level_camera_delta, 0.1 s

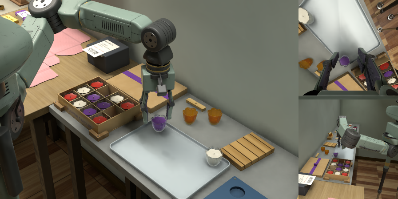R 24 769 1025, 0 100 0, -99 0 -12, 54. Base. Camera 877, 0 58 82, 100 0 0

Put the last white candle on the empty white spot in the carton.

R548501472500497499500 B500500500
